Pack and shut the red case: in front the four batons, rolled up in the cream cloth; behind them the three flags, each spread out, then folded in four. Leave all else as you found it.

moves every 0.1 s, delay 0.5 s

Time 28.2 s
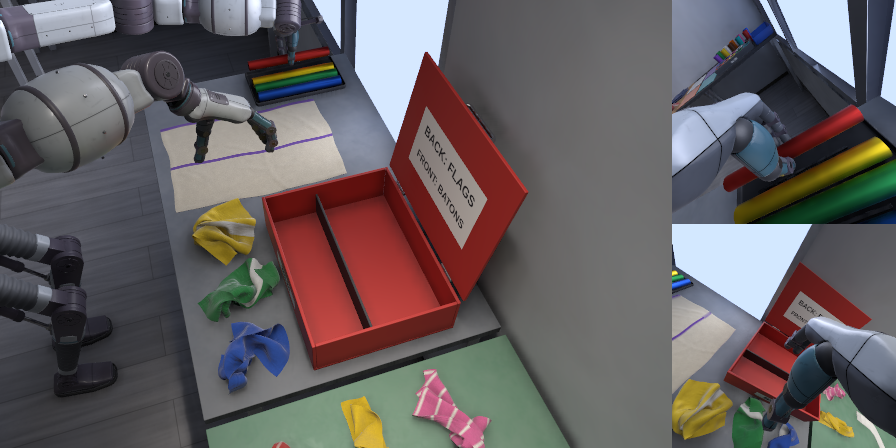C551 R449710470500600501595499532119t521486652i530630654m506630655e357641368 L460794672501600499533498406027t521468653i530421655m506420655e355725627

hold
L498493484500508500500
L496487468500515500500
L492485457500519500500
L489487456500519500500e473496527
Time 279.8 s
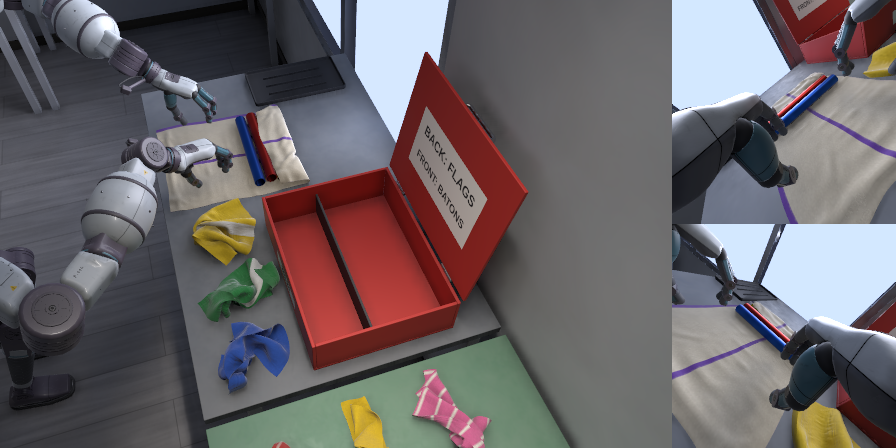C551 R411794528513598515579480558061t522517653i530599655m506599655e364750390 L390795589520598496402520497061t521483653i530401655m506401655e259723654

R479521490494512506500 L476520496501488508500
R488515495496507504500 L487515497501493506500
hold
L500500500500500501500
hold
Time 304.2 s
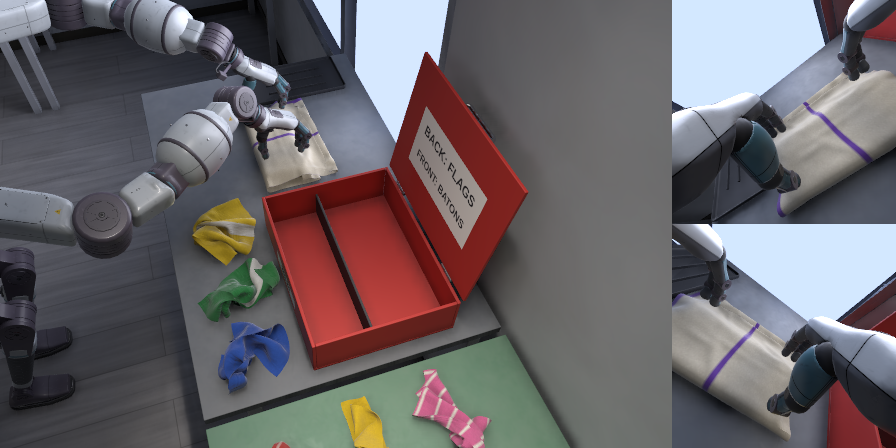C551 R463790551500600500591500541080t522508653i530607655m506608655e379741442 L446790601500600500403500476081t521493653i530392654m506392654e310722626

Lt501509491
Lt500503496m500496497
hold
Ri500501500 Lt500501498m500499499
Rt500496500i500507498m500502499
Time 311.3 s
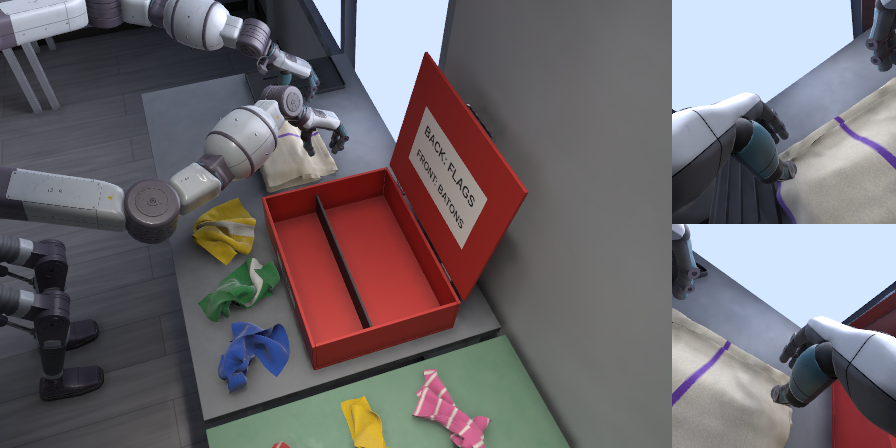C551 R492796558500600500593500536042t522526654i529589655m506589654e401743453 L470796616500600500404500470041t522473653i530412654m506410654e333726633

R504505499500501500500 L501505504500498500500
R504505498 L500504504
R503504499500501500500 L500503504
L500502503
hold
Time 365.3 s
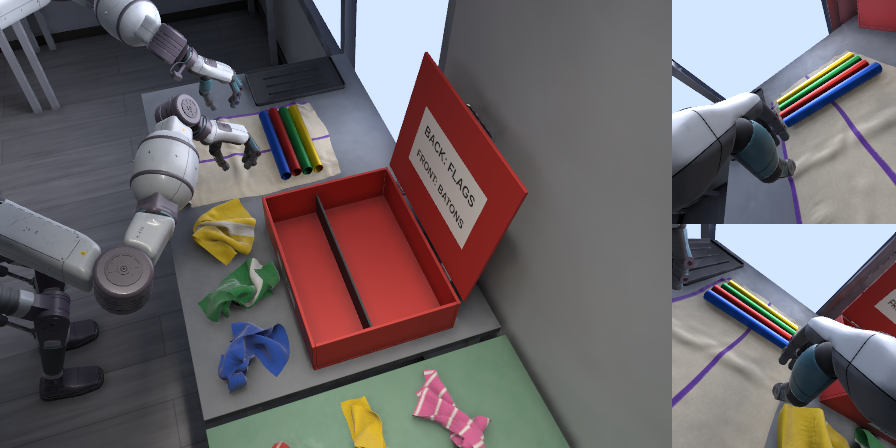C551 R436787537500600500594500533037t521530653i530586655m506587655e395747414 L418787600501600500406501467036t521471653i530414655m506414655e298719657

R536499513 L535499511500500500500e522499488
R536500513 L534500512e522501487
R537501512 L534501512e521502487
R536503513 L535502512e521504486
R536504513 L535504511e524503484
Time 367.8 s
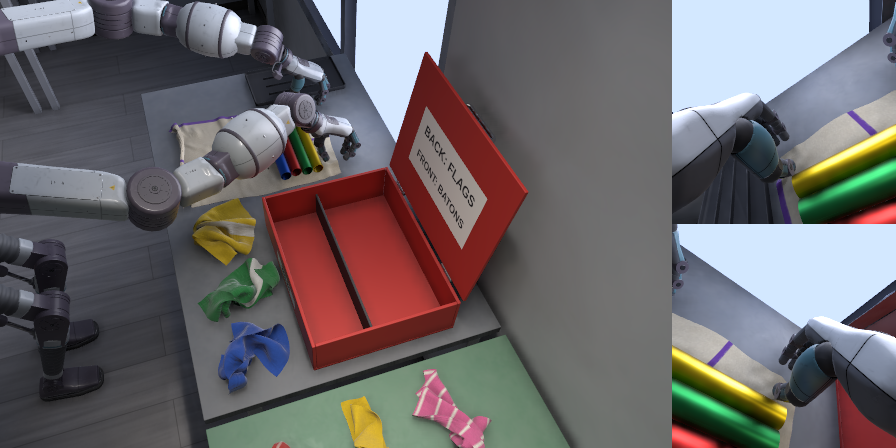C551 R501803559501600500594499533037t521530653i530586655m506587655e400743462 L480803620501600501406501467036t521471653i530414655m506414655e341729624

R499504499 L499504500
R498503500 L498502500
R498503499 L498502500t500500501
R498503499 L498503499
R499503499
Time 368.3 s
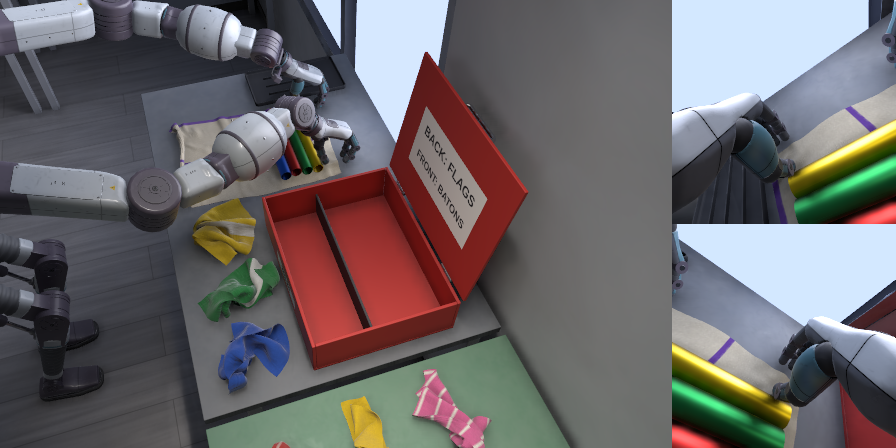C551 R500806559501600500594499533037t521530653i530586655m506587655e400744462 L479806620501600501406501467036t521470653i530414655m506414655e341730624

Rt501500501 L499504500
hold
hold
Rt501498500 L500504500t500503500
hold
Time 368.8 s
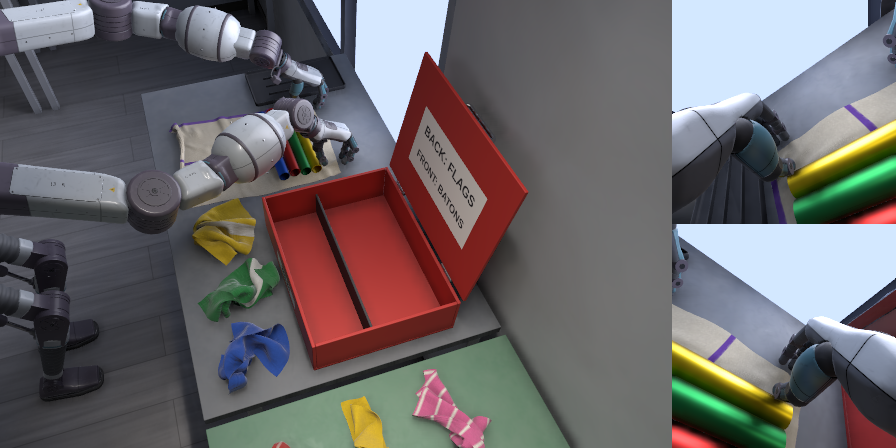C551 R499807558501600500594499533036t521530653i530586655m506587655e400745461 L478806620501600501406501467034t521469653i530414655m506414655e341730625

hold
Lt501504500
hold
Rt501497501 L500503500
Rt501500500i500499500m500499500 Lt500501500m500501500
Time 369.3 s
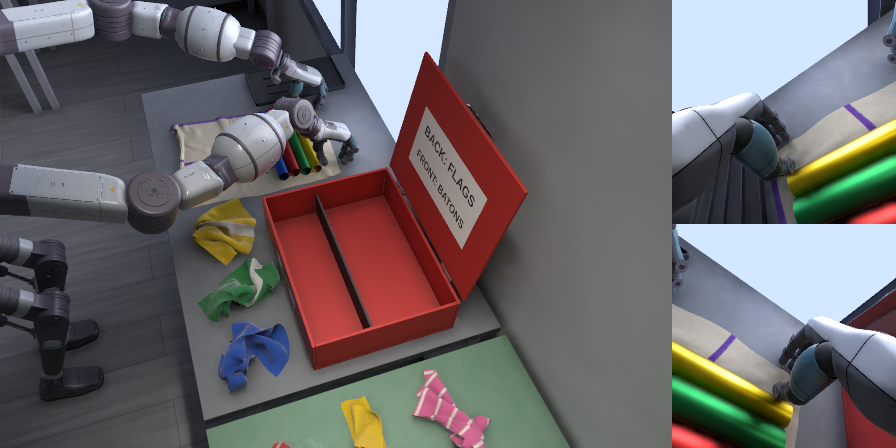C551 R499807558501600500594499533035t521531653i530586655m506587655e400745461 L478806620501600500406501467034t521468653i530414655m506414655e341730625

R499503500t500504499i500496499m500498499 L499502500t500493499i500505499m500503499
Rt501510498i500493499m500496499 Lt501484497i500510498m500505498
R499503500t502517496i500489497m500494498 L499502500t502475493i500516495m500508497
R499502500t501516496i500490497m500494498 L499502500t502478494i500514496m500508498
Rt501518495i499489497m500493498 L499501500t502484495i500510497m500507499
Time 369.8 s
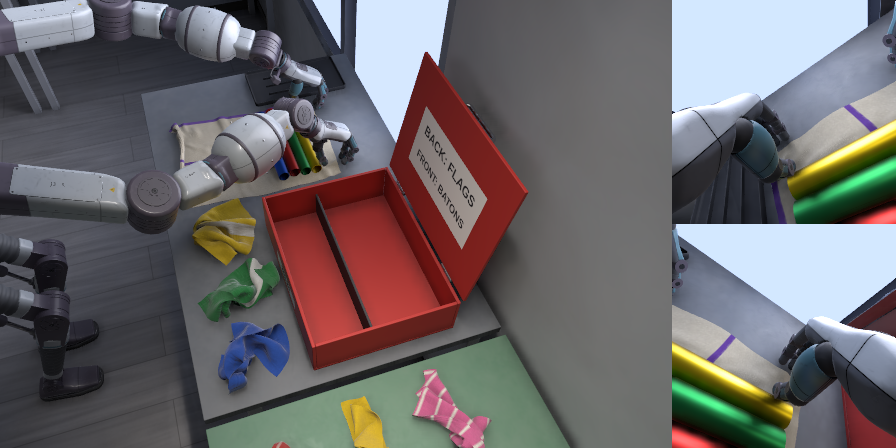C551 R499807558501600500594499533036t521530653i530586655m506586655e400744461 L478806620501600500406501467036t522471653i530414655m506414655e341730625

R499500500t501515495i499490497m500493498 L498500500t501492498i500506499m500505499
R498500500t501510497i500493498 L498499499t500496500m500504500
Rt501505499i500495499m500496500 Lt500499501i499504500
R498500499t500502500i500497500 L499500499t500502501i499502500m500501501
Rt500501500i500496500m500498501 L499501499t500504502i500501501m500500501e501496501
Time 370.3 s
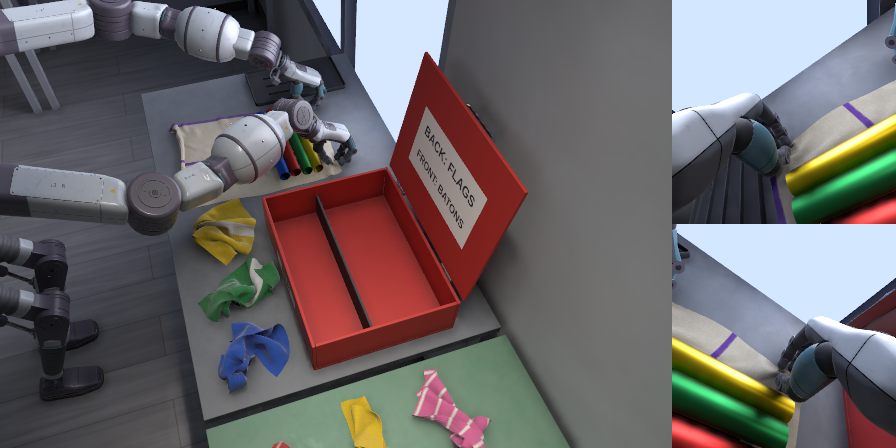C551 R499808558501600500594499533005t523550648i530572651m506578652e400745460 L477807620501600501406501467000t523445647i530431650m506424652e340731625

Rt500500501i500497500 L498501499t499506502i500499501m500499501
R499500500t500499501m500499501 Lt499505502
R498501500t500498502i500499500 L499500500t499505502i500499501m500500501
R498501500t500496502i500500501m500500501 L499500500t500504502i500498501m500500501
Rt500495502i500502501m500501501 Lt500504501
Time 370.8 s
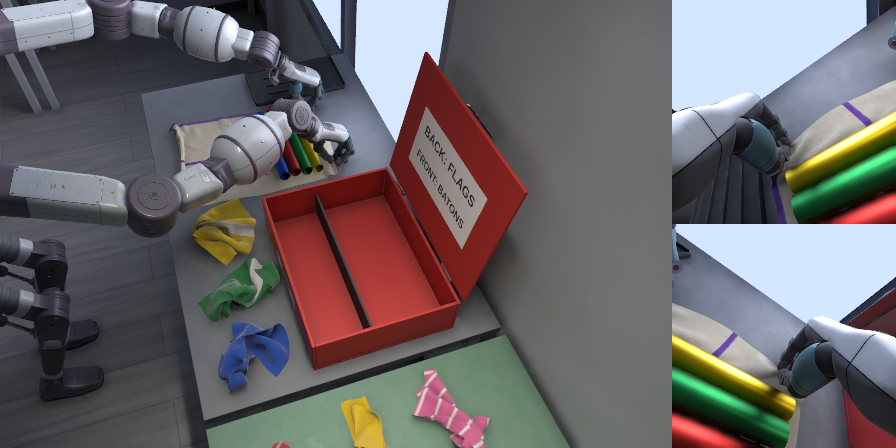C551 R498808558501600500594499533000t522555648i529569652m506572652e400745459 L477807619501600501406501467000t523448649i529431652m506428652e339730626

Rt500495502i500502501
Rt500496502 Lt500504501i500498501m500499501
Rt500496501i500502501
hold
Rt500497501
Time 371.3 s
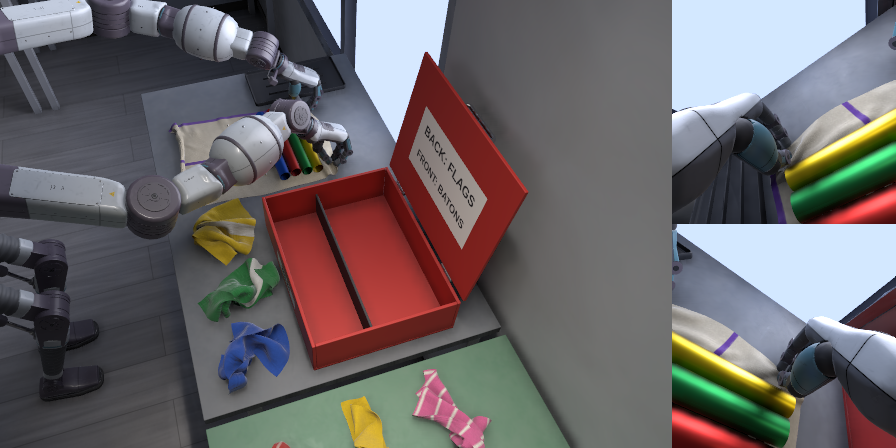C551 R497807558501600500594499533000t522550651i530569653m506572653e400746459 L476806619501600501406501467005t522454652i530429653m506427654e339729627

Rt500497501i500502501
hold
R502501500499500502500t500497501m500501501 L501501501499500502500t500502501
R504500501498500505500t500495501i500504501m500504501 L504500501498500505500t500504501i500496501m500497500
R506499502497500507500t500492501i500507501m500507501 L506498501498500507500t500506501i500494501m500494500
R506497503497500508500t500492500i500508500m500507500 L507497501498500508500t500506500i500493500m500494500
R506496503497500508500i500507500 L506496502497500508500t500504500i500494500
R505495503497501508500i500506500 L505495501497500508500i500497500
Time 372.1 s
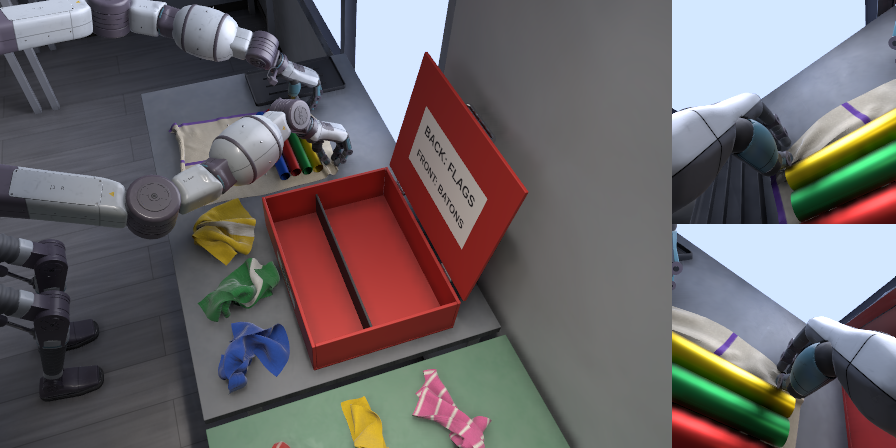C551 R497807558501600500594499533006t522546652i530571654m506572654e400745459 L476806619501600500406501467009t522457652i530428654m506426655e339729627

R503496503498500507500i500502500 L503496499498500507500
R499498501498500504500 L500498498
R497499499i500499500 L497500499
R495500498 L496500499500500500500
R496500498 L496500499
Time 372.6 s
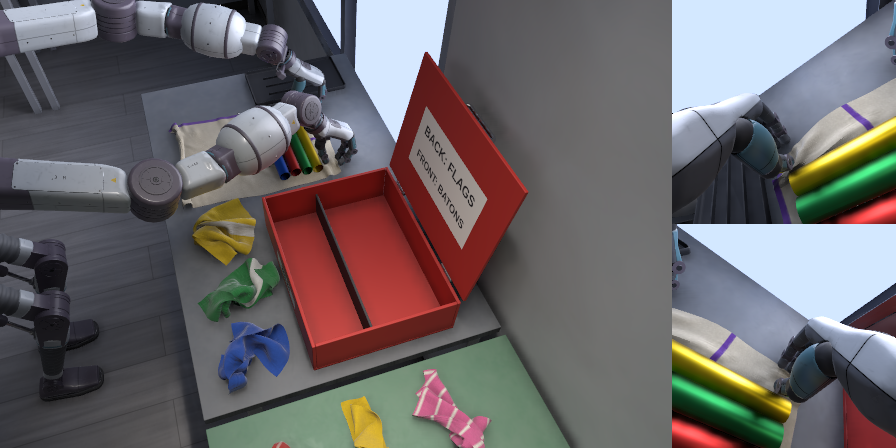C551 R499806559488599496594512533024t521536653i530580654m506580654e400739472 L478805620489599495406488467023t521464653i530420655m506420655e347728617

R496501499 L496500498
R496500498 L496500499
R496500498 L495501499
R496500498 L495500499
R496500499 L496500498
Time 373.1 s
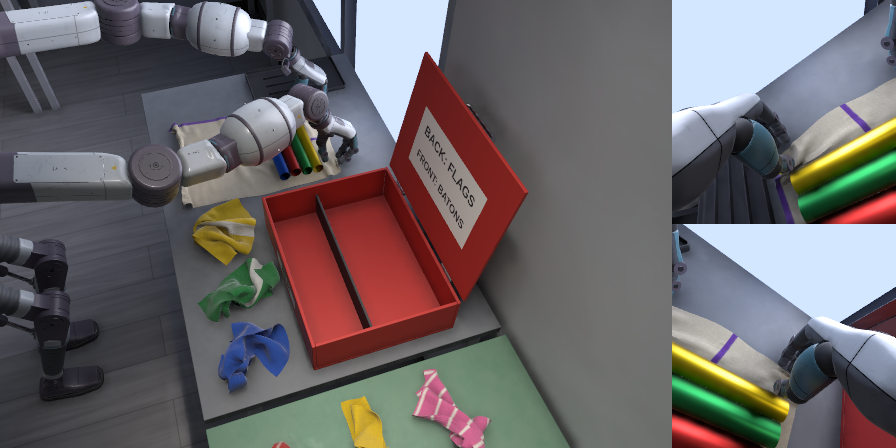C551 R498805559483598494593518532025t521536653i530581654m506580654e400738474 L477804619484599494407483468024t521464653i530419655m506420655e348728616

R496500499t500500501 L496500499
R496501499 L496501498
R495501498 L496501499
R496501498 L496501499
R496500498e502499492 L496500498
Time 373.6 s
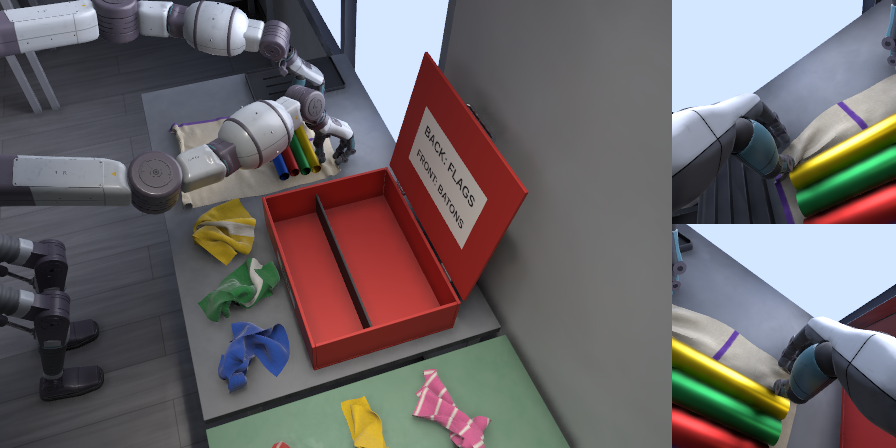C551 R496805558483598494593518532024t521536653i530581654m506580654e400740470 L475804618484599494407483468024t521464653i530419655m506420655e346728619

R496501499 L496500498e497496505
R497499499501500499500t500497499i500502500m500502500 L497499500500500499500t500503500i500498500m500497500
R499497500501500498500t500495499i500504500m500504500 L500497500501500498500t500504500i500496500m500496500
R502497500502500496500t500496500 L502497501501500496500i500497500
R503496502502500496500 L503496500502500495500
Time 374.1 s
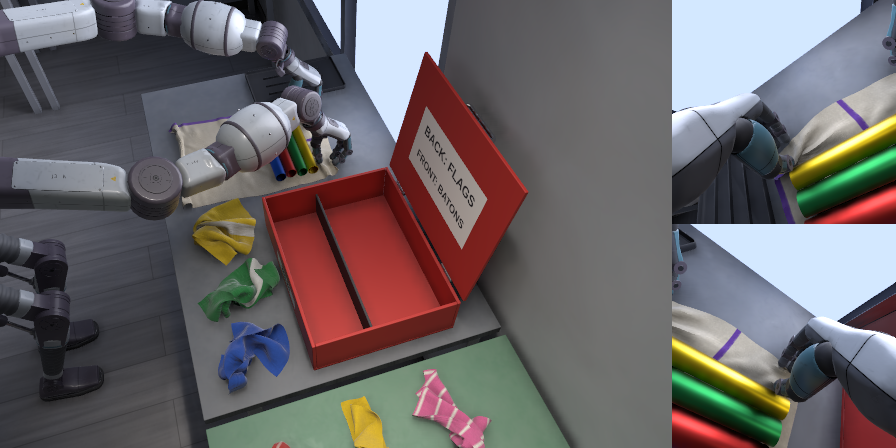C551 R494805557484598494593518532024t521536654i530581654m506580654e400741467 L473804618484599494407483468024t521464653i530419655m506420655e344728621

R503497501502500495500 L503496502502500495500
R503496502502500495500 L503496501501500495500
R503498500501500495500t500498500i500502500m500503500 L504497502501500496500t500502500i500498500m500498500
R505500501501500496500t500497500i500503500 L505500502501500496500t500503500i500497500m500497500
R505502502502500496500 L506502501502500496500
